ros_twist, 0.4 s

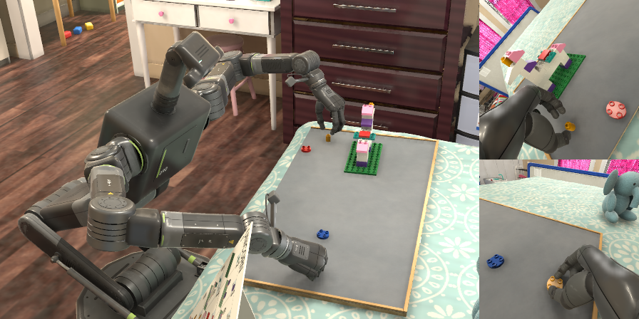R 658 -138 30, -14 48 -86, 96 28 1, 6, tips 16 31 124, 16 60 125, 6 45 63, -10 42 56, -22 41 51. L 415 481 60, 0 0 -100, -98 21 0, 29, tips 15 -24 125, 24 -69 126, 6 -68 125, -10 -40 66, -21 -39 60. Base. Camera 1181 -1218 1000, -48 73 -49, 85 52 -5

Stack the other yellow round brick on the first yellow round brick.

right_twist: {linear: {x: 0.000, y: 0.000, z: 0.000}, angular: {x: 0.00, y: 0.00, z: 0.00}}
right_gripper: {position: 0.000}
right_thumb: {thumb_x: 0.000, thumb_y: 0.000, thumb_z: 0.000}
right_index: {index_x: 0.000, index_y: 0.000, index_z: 0.000}
right_middle: {middle_x: 0.000, middle_y: 0.000, middle_z: 0.000}
right_ring: {ring_x: 0.000, ring_y: 0.000, ring_z: 0.000}
right_little: {little_x: 0.000, little_y: 0.000, little_z: 0.000}
left_twist: {linear: {x: 0.000, y: 0.000, z: -0.010}, angular: {x: 0.00, y: 0.00, z: 0.00}}
left_gripper: {position: 0.029}
left_thumb: {thumb_x: 0.000, thumb_y: 0.000, thumb_z: 0.000}
left_index: {index_x: 0.000, index_y: 0.000, index_z: 0.000}
left_middle: {middle_x: 0.000, middle_y: 0.000, middle_z: 0.000}
left_ring: {ring_x: 0.000, ring_y: 0.000, ring_z: 0.000}
left_little: {little_x: 0.000, little_y: 0.000, little_z: 0.000}
cmd_vel: {linear: {x: 0.000, y: 0.000}, angular: {z: 0.000}}
